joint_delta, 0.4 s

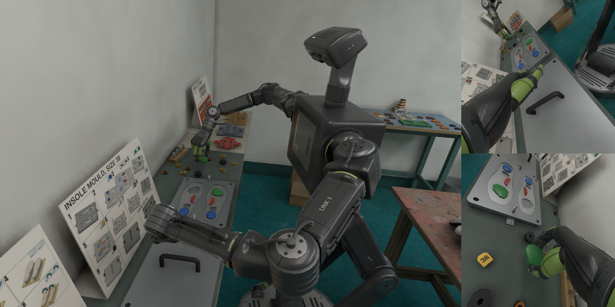R joints 56 85 -77 88 124 -50 -69, 408 -447 68, 0 -1 -100, 59 81 -1, 45, tips 15 16 125, 24 76 126, 7 76 125, -10 41 62, -21 40 56. L joints 69 48 -79 85 112 -70 -74, 464 182 83, 0 -1 -100, 21 98 -1, 0, tips 65 -95 79, 23 -80 105, 5 -84 111, -13 -78 106, -31 -68 91. Torso joints 434. Base. Camera 417 799 699, -10 -89 -44, -99 9 5

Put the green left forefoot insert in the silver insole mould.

R607343472422479231263485t500504500i500498500m500498500r500500500l500500500 L500501500501500500501500t501499500i500501500m500499499r500500500l500500500 B500500500
